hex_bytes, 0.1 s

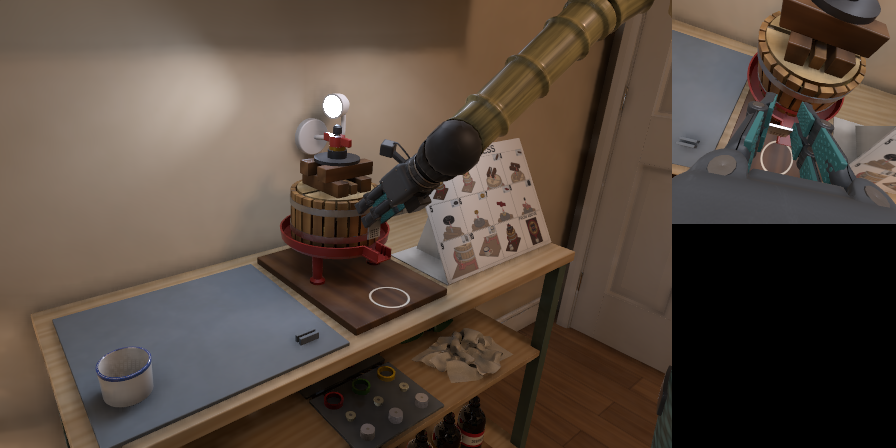R 83 327 887, -46 68 57, 79 1 62, 30. Camera 1274, 1 37 93, 100 -3 0

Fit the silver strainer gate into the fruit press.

7D585583F800800800D1B
